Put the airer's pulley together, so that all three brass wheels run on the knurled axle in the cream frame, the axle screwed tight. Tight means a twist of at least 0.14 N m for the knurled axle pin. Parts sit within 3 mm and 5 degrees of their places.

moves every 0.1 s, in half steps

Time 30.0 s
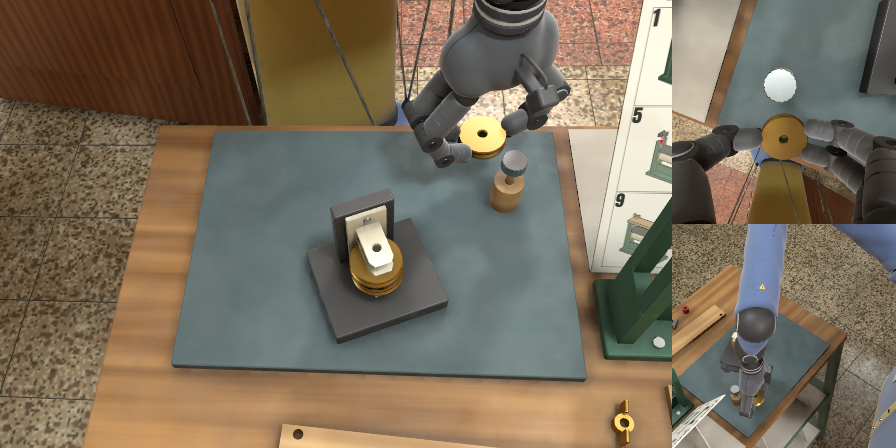C559 R535644361501600500405500469042t500466659i515530660m485530660e448513321

R460412467e414448525
R459420454502500501500e409458524
R459428444e412468523
R458440431e417478520
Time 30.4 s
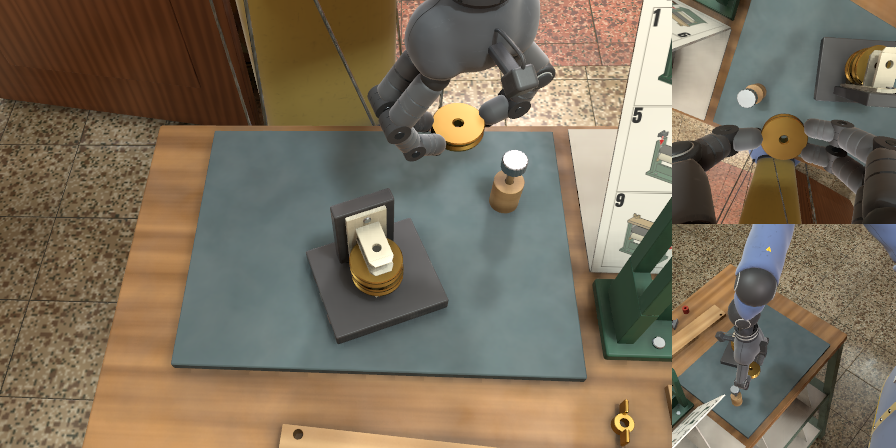C559 R526628350501600500405501468042t500466659i515530660m485530660e429503327

R457452423e424488517
R460468415e436498511
R465486411e448508505
R467504408e460518498
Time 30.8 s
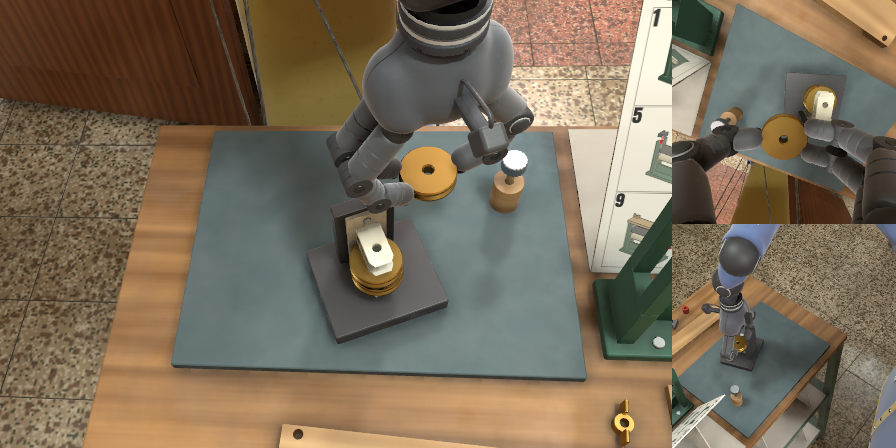C559 R518623331501600501405501468042t500466659i515530660m485530660e415502329

R471520410e469526492
R475536418e480532486
R479548429e490536483
R485550448e496536482
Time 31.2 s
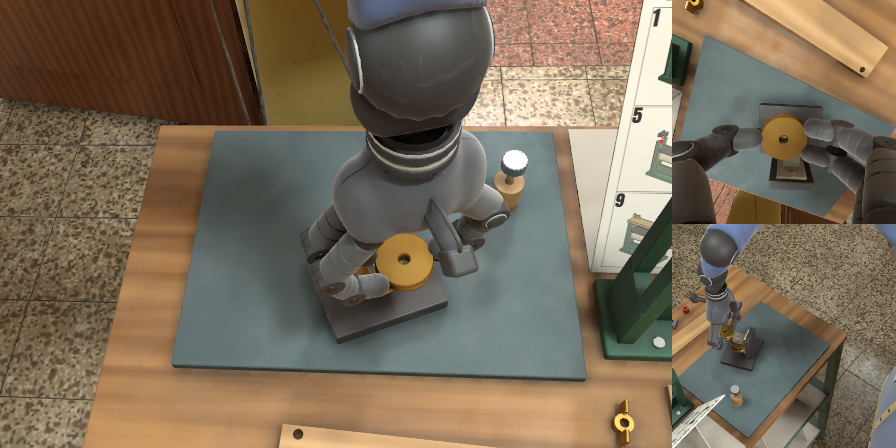C559 R512630316500600501405500469042t500466659i515530660m485530660e410508327

R493546465e500534483
R497538483e503528485
R499526494e500520490
R500510500e499512494
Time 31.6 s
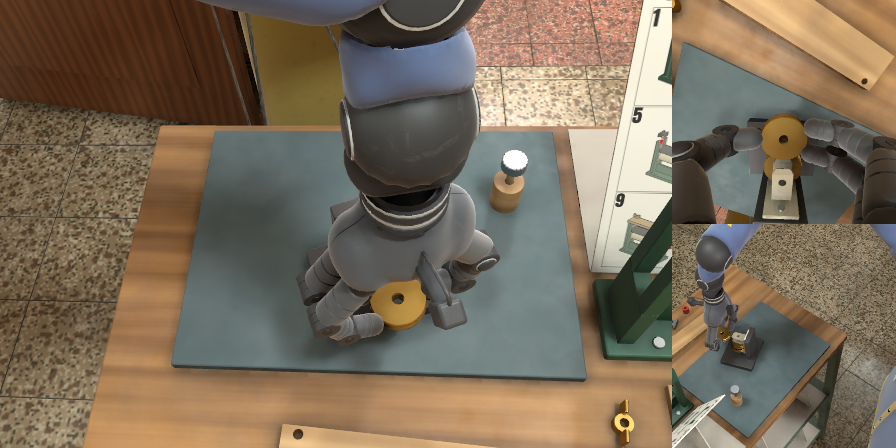C559 R511640310500600500405500469042t500466659i515530660m485530660e411513324

Re497506498
hold
hold
R500496507
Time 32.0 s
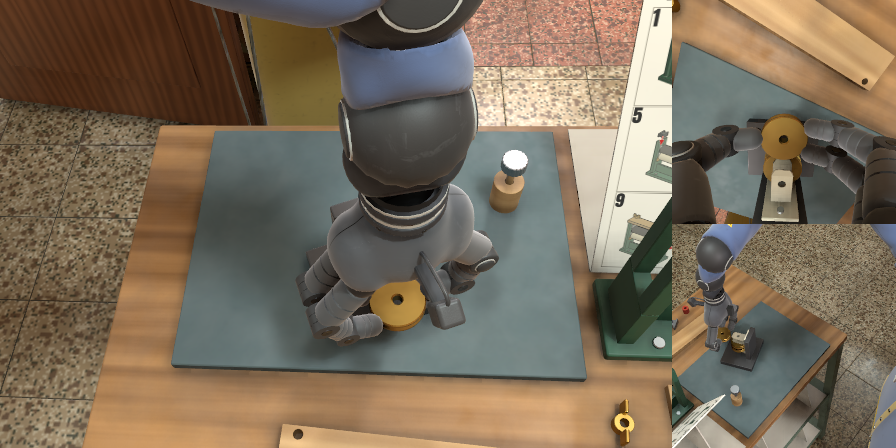C559 R511640310500600500405500469042t500466659i515530660m485530660e411513324

R497496515
R495496521
R493496524
R491496530
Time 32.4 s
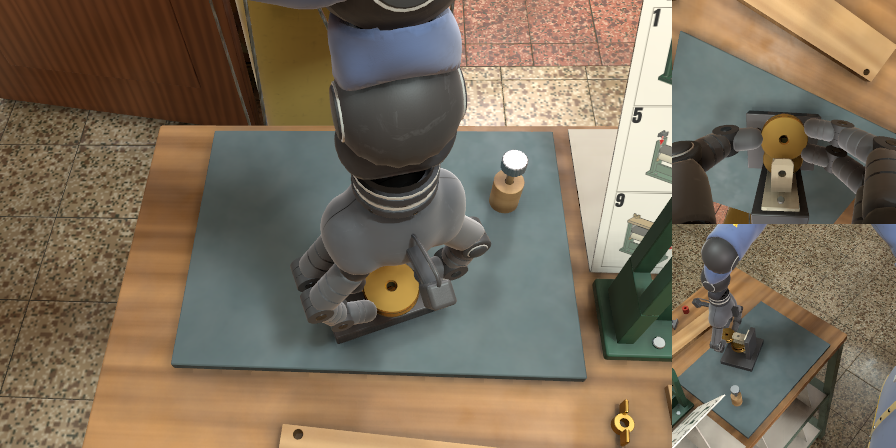C559 R509639314500600500405500469042t500466659i515530660m485530660e409513325

R490496535
R490498535
R492498531
R493500527
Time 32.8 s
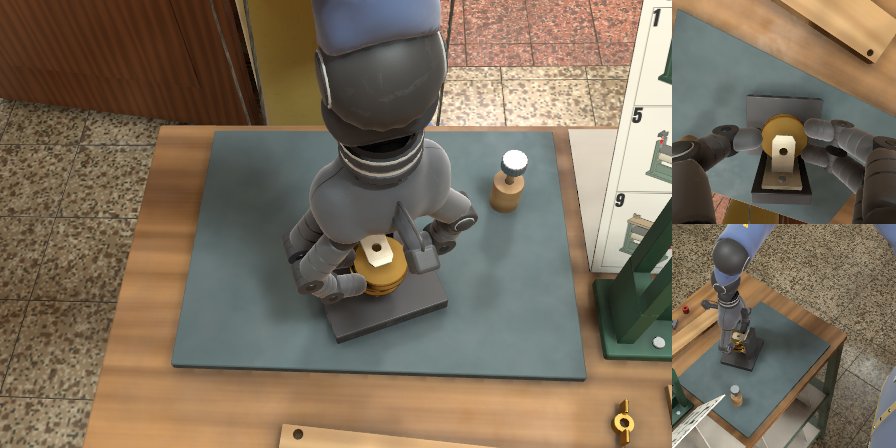C559 R507639320500600500405500469042t500466659i515530660m485530660e407513325

R495500521e493500503
R498498513
hold
hold
hold
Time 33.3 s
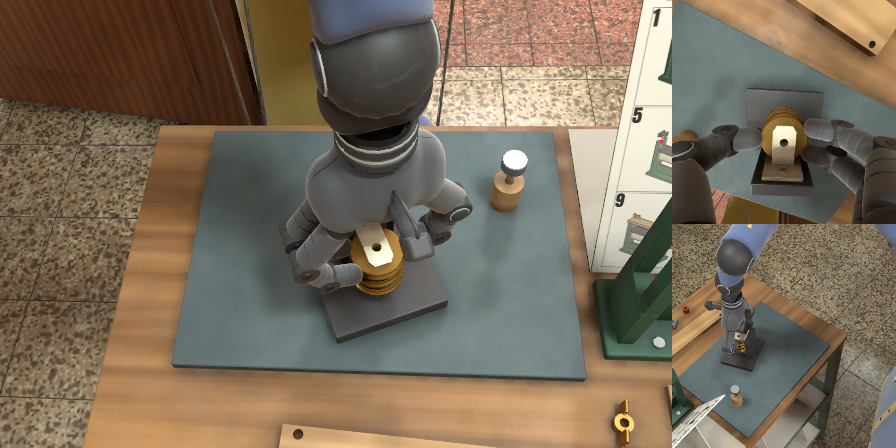C559 R506639322500600500405500469042t500466659i515530660m485530660e406512326

R501498506
hold
R501500506
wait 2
R500498503
R500500503m500492498
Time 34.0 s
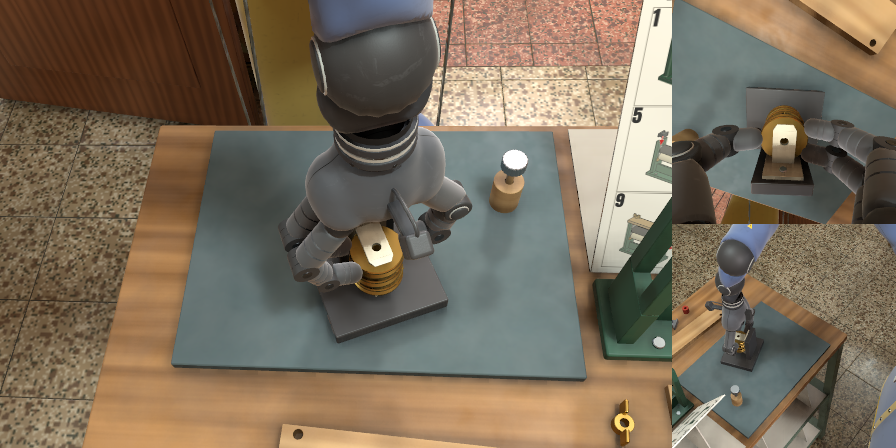C559 R506639323500600500405500469042t500466659i515530660m485530660e406512326

Rt500504504i500496503m500497503
Rt500486516i500520517m500520517
Rt500462520i500545520m500546520
Rt500450513i500555511m500555511
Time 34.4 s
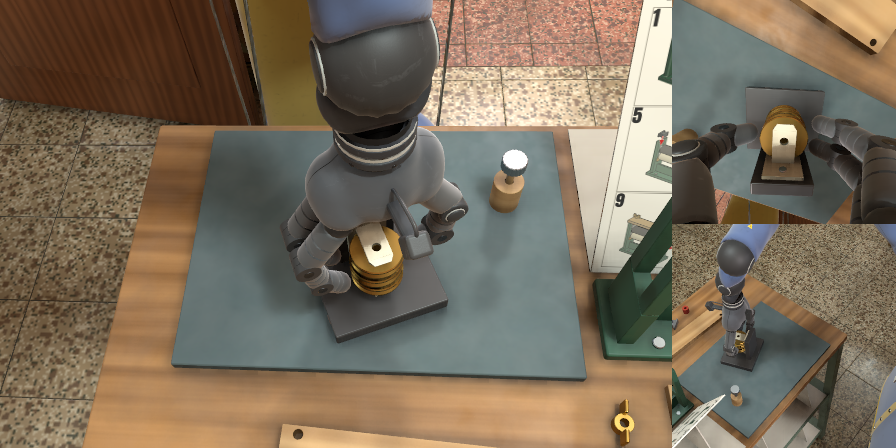C559 R506640323500600500405500469080t500449675i515552677m485552678e406512326

Rt500464503
hold
Rt500491498i500506499m500506499
Rt500494498
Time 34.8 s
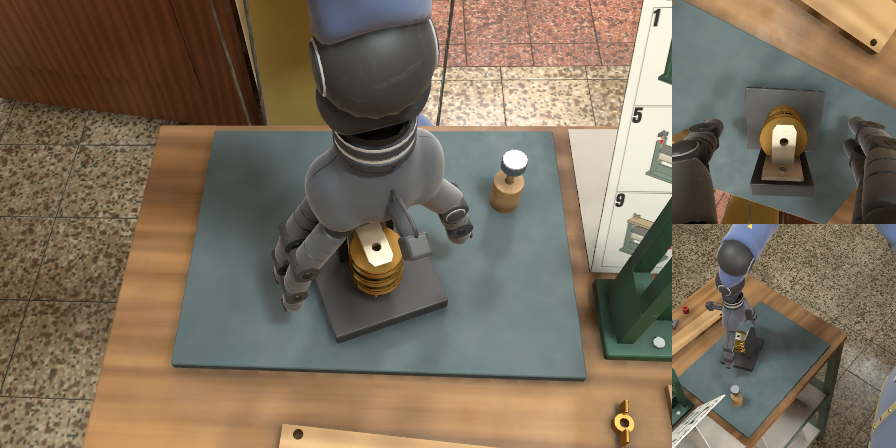C559 R506640323500600500405500469153t500412678i515590678m485589678e406512326

R500494503t500503499i500496500m500496500
R503480502t500511499i500488500m500488500
R509462501497498498500t500511499
R526440501485494490500t500509499i500490499m500490499
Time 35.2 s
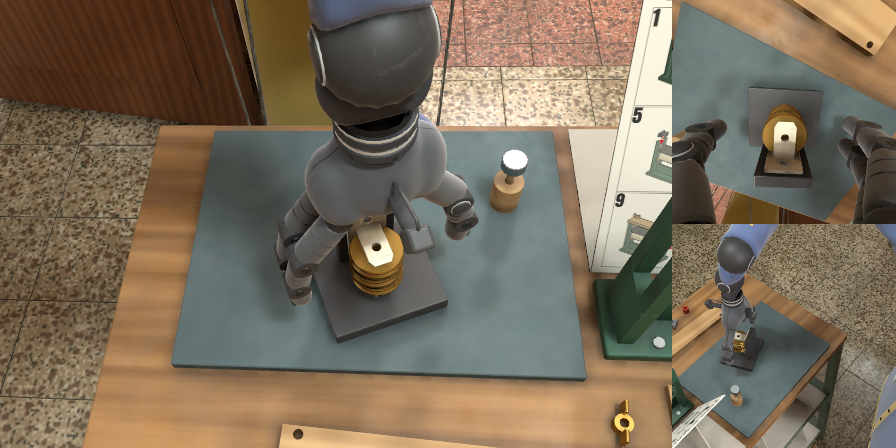C559 R507636323501600499405501468138t500420677i515580679m485580679e405510327

R547430506474490481500t500507500i500490500m500490500e483464524
R569434520466488478500t500506500i500489500m500489500
R584448533468484480500t500506500i500489500m500489500
R591466548481482492500t500506500i500489500m500489500
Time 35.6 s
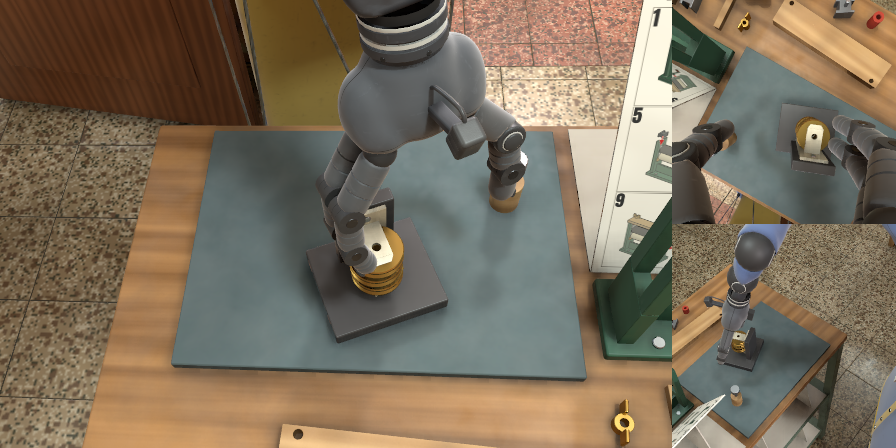C559 R520623326515597479409506459116t500428677i515567678m485567678e407502331

R589482561498482503500t500507500i500489500m500489500e596470497
R582498568517484517500t500508500i500489500m500489500e612478494
R572510571531486525500t500508500i500489500m500489500e617496487
R556522562531488522500t500508500i500488500m500488500
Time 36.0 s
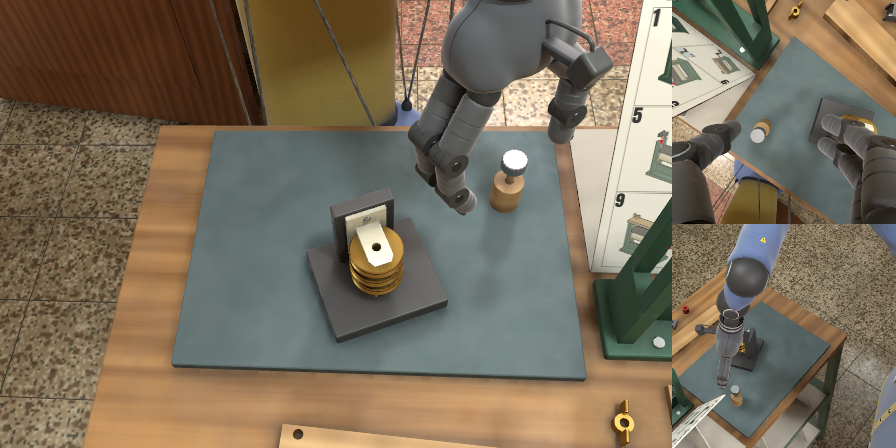C559 R538622340507599489414501449094t500437677i515553678m485553678e432497330

R538528549523492516500t500509500i500488500m500488500
R518528533513496509500t500509500i500488500m500488500
R508524520t500509500i500488500m500488500
R503512510t500511500i500488500m500488500
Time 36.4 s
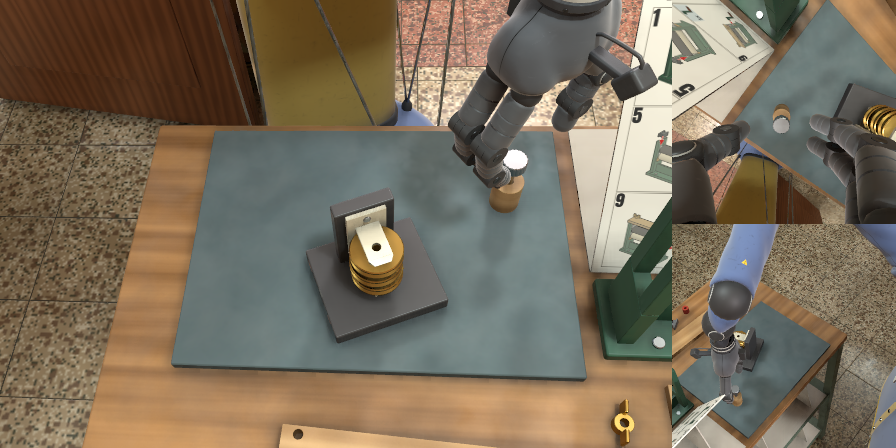C559 R542628347500600500416500445068t500448677i515539678m485539678e444501327

Rt500512500i500487500m500487500
Rt500512500i500494500m500494500
Rt500512500i500494500m500494500
Rt500512500i500496500m500496500
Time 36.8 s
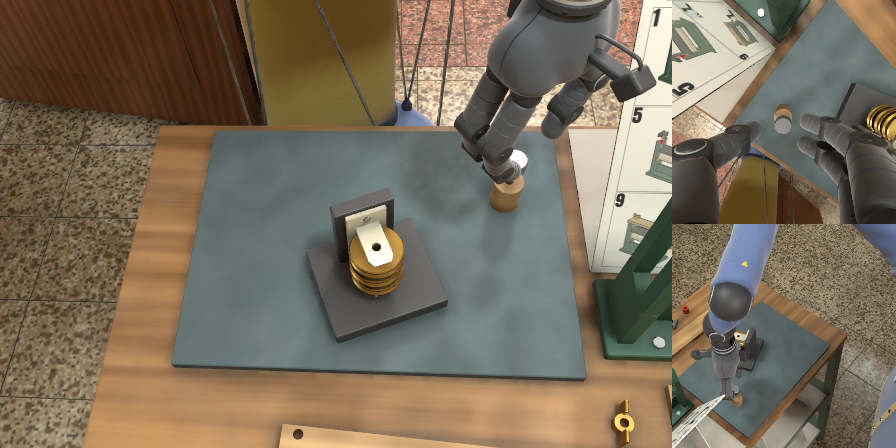C559 R543629347500600500416500445043t500463677i515528678m485528678e444501327

Rt500501499i500498499m500498499
R502504504t500505498i500494498m500494498
R503514510t500505500i500499500m500499500
R505524513t500504501
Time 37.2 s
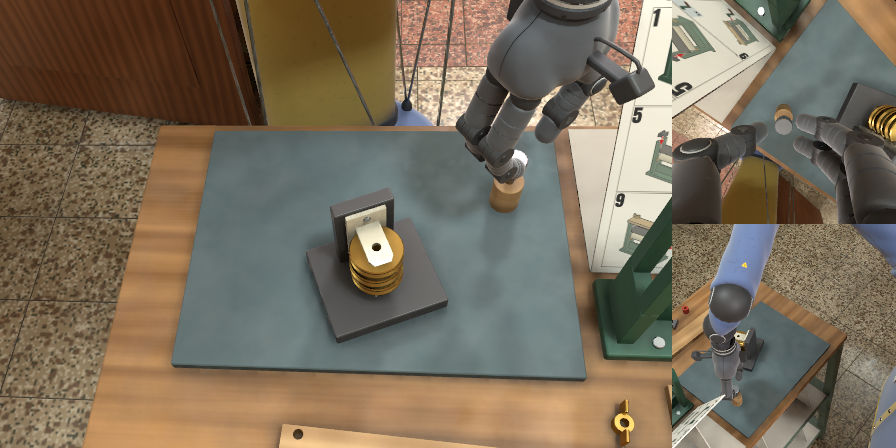C559 R543630348500600500416500445030t500470676i515523677m485523677e445502327

R503530510t500503501
R502528504t500503499i500498499m500498499
R500520503t500502500i500501500m500501500
R500510503i500501500m500501500
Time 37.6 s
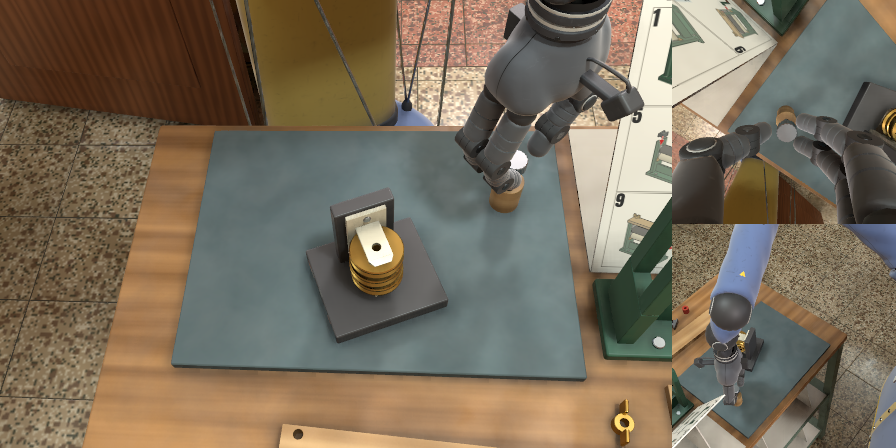C559 R543636349500600500416500445027t500474676i515523678m485523678e447506324

hold
hold
Rt500502500i500498500m500498500
Rt500505500i500496500m500496500
Rt500505500i500496500m500496500
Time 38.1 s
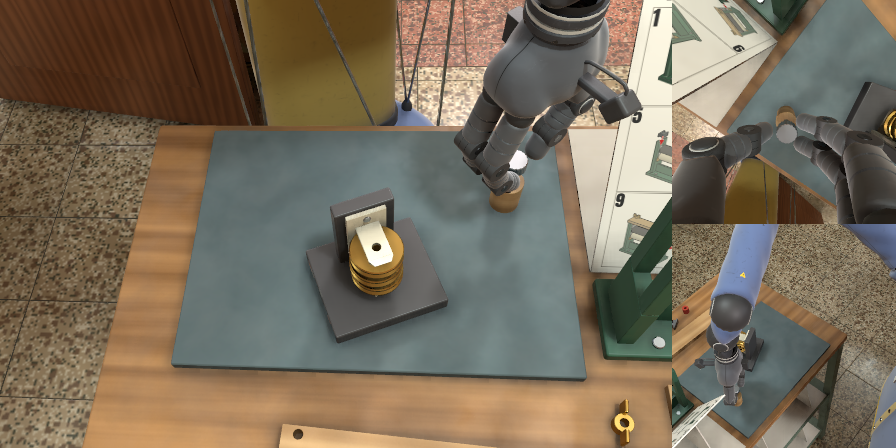C559 R543637349500600500416500445025t500476677i515523678m485523678e447506324

Rt500505500i500496500m500496500
Rt500505500i500496500m500496500
Rt500502500i500496500m500495500
Ri500499500m500499500
